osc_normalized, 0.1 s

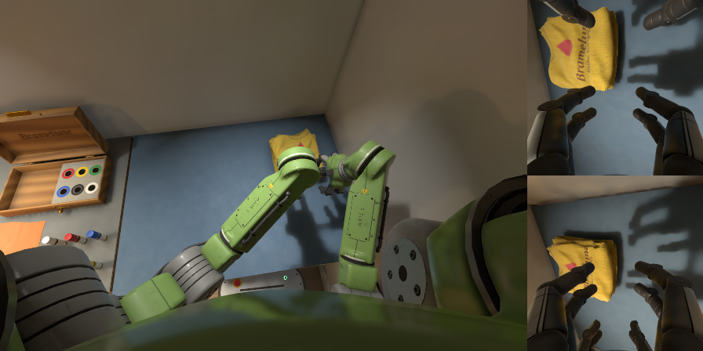R 405 -238 132, 36 9 -93, -93 -5 -37, 57, tips 19 -36 147, 18 36 147, -18 37 147, -18 -36 147. L 400 -114 138, 35 -5 -93, -94 -4 -35, 57, tips 18 37 147, 18 -36 147, -18 -36 147, -18 36 147. Base. Head -6 63. Camera 94 -7 786, 45 -4 -89, -10 -100 0

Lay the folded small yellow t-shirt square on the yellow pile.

[-0.013, 0.003, 0.015, -0.014, 0.002, -0.001, 0.04, 0.000, -0.017, 0.000, 0.000, 0.016, 0.000, 0.000, 0.016, 0.000, 0.000, -0.012, 0.000, -0.013, 0.024, 0.014, 0.002, 0.014, -0.001, 0.04, 0.000, 0.017, 0.000, 0.000, -0.016, 0.000, 0.000, -0.018, 0.000, 0.000, 0.013, 0.000, 0.000, 0.000, 0.000, 0.000, 0.000]
